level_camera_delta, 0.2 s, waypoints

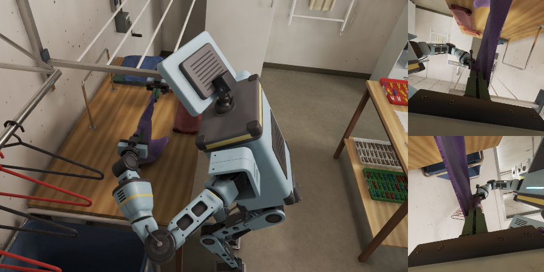R -175 910 1195, -10 17 -98, 99 0 -11, 4. L -209 917 957, 9 18 98, -100 -1 10, 3. Base. Camera 1994, 4 69 73, 100 -6 0

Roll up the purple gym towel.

R500500501500500500502 L501500501500500500499 B444500500
